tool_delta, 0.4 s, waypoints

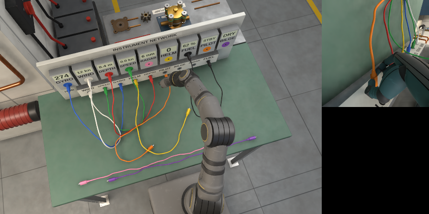R 16 1111 583, 1 69 73, -89 34 -32, 4, tips 15 26 91, 15 48 92, 6 38 52. Base. Camera 1181, -1 93 37, 100 1 0

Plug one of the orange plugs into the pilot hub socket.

R494499506500500500496t500509496i502491495m500500500 B500500500
